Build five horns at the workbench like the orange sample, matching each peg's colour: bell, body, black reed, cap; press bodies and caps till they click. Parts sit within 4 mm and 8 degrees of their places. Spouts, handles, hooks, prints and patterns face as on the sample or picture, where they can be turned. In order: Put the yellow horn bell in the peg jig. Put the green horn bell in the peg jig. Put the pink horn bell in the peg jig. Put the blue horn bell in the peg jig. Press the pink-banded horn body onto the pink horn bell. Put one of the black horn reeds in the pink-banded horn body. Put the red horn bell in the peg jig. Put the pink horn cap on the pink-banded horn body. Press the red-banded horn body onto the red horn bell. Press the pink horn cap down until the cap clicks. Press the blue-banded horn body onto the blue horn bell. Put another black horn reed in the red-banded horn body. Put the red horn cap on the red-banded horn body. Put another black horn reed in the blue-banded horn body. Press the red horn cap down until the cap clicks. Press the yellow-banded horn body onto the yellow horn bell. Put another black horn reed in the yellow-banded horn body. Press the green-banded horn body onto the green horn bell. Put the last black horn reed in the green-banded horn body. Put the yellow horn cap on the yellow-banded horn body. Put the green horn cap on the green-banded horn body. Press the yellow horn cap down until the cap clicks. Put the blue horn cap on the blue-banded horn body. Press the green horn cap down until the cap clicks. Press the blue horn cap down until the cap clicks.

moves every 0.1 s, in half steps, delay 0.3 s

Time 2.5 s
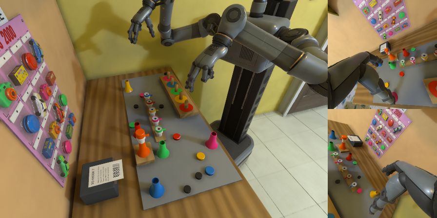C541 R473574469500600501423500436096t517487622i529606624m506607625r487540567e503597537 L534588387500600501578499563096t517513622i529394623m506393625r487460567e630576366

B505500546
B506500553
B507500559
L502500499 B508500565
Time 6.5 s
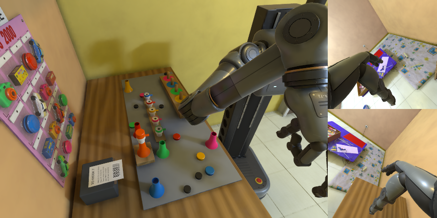C541 R558574292499600500503500400096t517487622i529606623m506607625r487540567e520597359 L660588290500600501497499600096t517513622i529394623m506393625r487460567e733576348

R504496507 L505496509 B522498478
R505496506 L506496508 B510498493
R507496505 B501498498
B497498492
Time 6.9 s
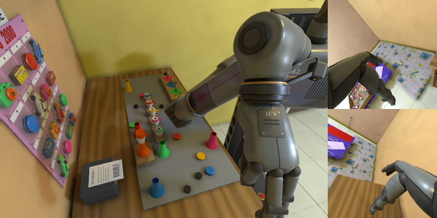C541 R538575286499600501489501401096t517487622i529606623m506607625r487540567e512598358 L638588269500600501512499599096t517513622i529394623m506393625r487460567e722576320

R502496504 B496498480
R496500500 B495498469
B494499460
L496500500 B493499454
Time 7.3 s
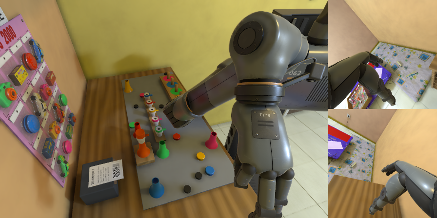C541 R538574287499600500488500401096t517487622i529606623m506607625r487540567e511597360 L638588269500600501513499599096t517513622i529394623m506393625r487460567e721576319

R500498504 B491499449
B490499443
B488499435
R498500501 B488499428
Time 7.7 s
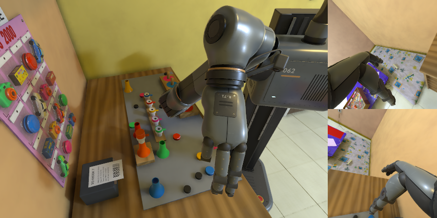C541 R524575301499600501476500403096t517487622i529606623m506607625r487540567e506597378 L621588272500600501525499597096t517513622i529394623m506393625r487460567e709576311

R496500502 B487499423
B486500418
R501500502 L499498503 B485500415
B485500411
